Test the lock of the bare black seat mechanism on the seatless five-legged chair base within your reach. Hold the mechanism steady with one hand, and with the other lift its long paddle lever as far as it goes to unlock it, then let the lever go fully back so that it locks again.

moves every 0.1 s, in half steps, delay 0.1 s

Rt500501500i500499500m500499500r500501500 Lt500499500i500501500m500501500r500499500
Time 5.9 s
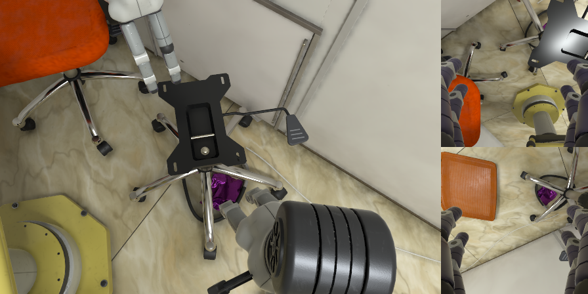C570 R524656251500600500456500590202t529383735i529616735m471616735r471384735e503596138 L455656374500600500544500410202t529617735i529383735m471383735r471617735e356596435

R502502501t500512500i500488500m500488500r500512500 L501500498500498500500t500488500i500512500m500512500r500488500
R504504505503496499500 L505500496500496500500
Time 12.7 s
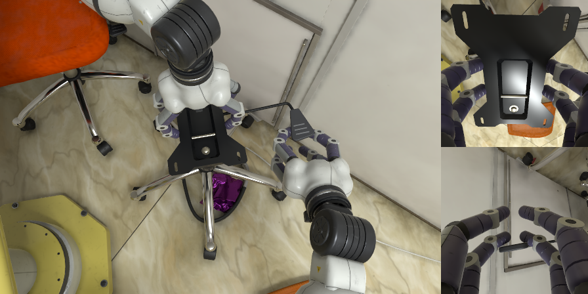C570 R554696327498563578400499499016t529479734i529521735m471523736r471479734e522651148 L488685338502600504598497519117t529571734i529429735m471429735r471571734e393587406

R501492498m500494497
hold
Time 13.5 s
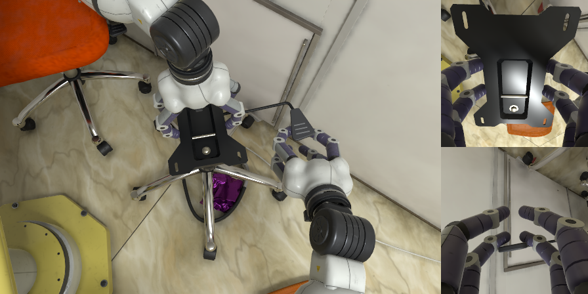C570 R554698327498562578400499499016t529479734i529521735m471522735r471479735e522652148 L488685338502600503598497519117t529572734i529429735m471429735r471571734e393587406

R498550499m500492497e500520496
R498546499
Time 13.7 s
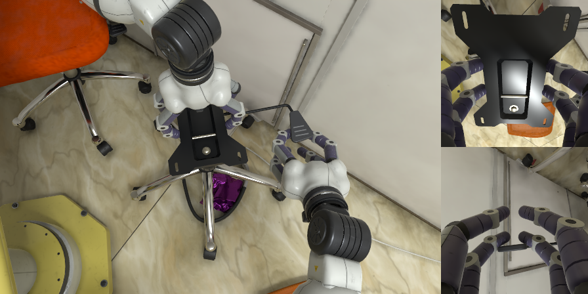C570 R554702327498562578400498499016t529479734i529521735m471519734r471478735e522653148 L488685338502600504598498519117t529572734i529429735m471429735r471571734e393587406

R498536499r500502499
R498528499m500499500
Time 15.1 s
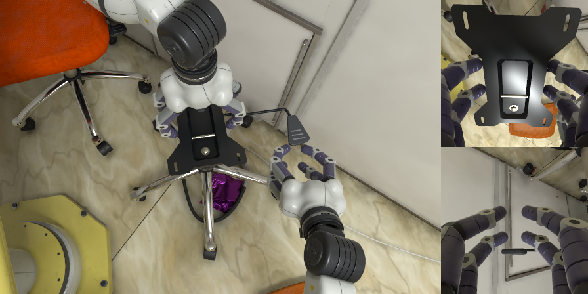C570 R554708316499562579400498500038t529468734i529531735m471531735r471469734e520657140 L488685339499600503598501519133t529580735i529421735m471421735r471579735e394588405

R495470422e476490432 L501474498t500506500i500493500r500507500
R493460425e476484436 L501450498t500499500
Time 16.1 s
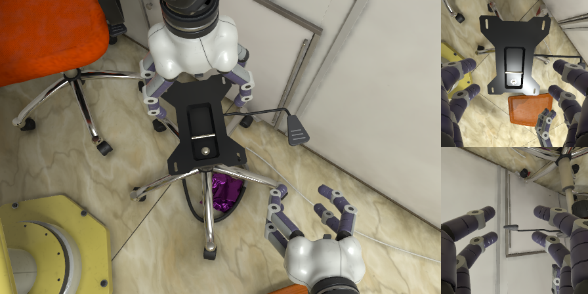C570 R551688284498562579400498499075t529450734i529550735m471550735r471450734e508651110 L488651337499600503598501519152t529589735i529411735m471411735r471589735e390577398

L500494500
hold
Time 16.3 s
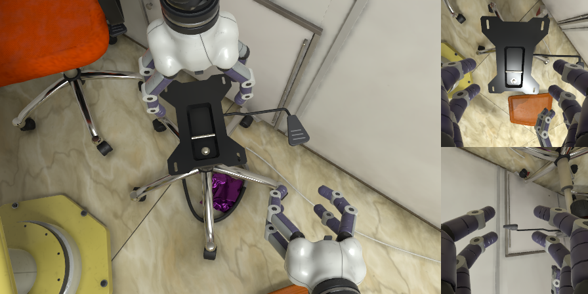C570 R551688284498562579400498499075t529450734i529550735m471550735r471450734e508651110 L488650337499600503598501519152t529589735i529411735m471411735r471589735e390577397

hold
hold
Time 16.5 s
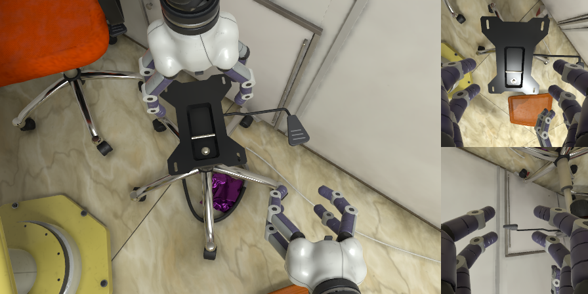C570 R551688284498562578400498499075t529450734i529550735m471550735r471450734e508651110 L488650337499600503598501519152t529589735i529411735m471411735r471589735e390577397

hold
hold
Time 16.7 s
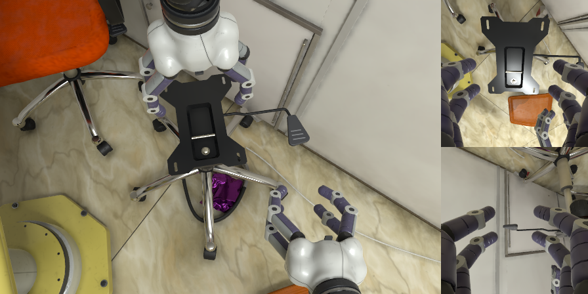C570 R551688284498562578400498499075t529450734i529550735m471550735r471450734e508651110 L488650337499600503598501519152t529589735i529411735m471411735r471589735e390577397

hold
hold
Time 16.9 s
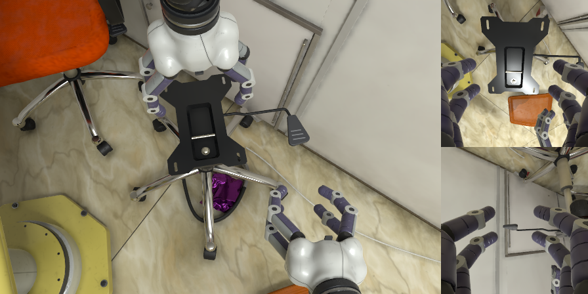C570 R551688284498562578400498499075t529450734i529550735m471550735r471450734e508651110 L488650337499600503598501519152t529589735i529411735m471411735r471589735e390577397

hold
hold
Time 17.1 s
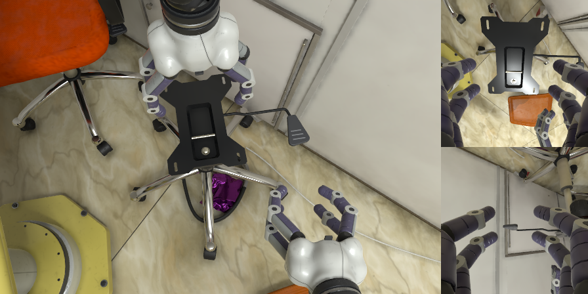C570 R551688284498562578400498499075t529450734i529550735m471550735r471450734e508651110 L488650337499600503598501519152t529589735i529411735m471411735r471589735e390577397

hold
hold
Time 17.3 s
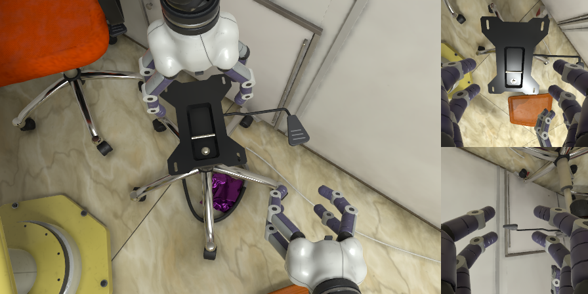C570 R551688284498562578400498499075t529450734i529550735m471550735r471450734e508651110 L488650337499600503598501519152t529589735i529411735m471411735r471589735e390577397

done
